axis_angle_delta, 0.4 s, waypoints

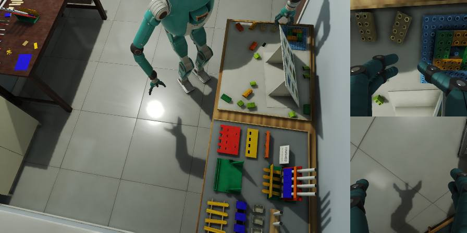R 74 -418 340, 0 -1 -100, 1 100 -1, 126, tips 0 -75 146, 12 74 147, -12 74 147. L 476 434 888, -6 -6 -100, 76 65 -8, 30, tips 0 23 144, 12 -24 146, -12 -25 145. Base. Camera 1225 -745 2304, -39 14 -91, 55 83 -10

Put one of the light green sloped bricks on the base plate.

right position: 0.0 0.0 0.0; rotation: 0.74 0.07 0.67 0.5; index: 0.0 0.0 0.0; middle: 0.0 0.0 0.0
left position: -4.4 -10.3 1.0; rotation: 0.08 -0.10 -0.99 14.5; gripper: 4.3; thumb: 0.0 0.8 0.2; index: 0.0 -0.5 0.1; middle: 0.0 -0.5 0.1
base: 0.0 0.0 0.0
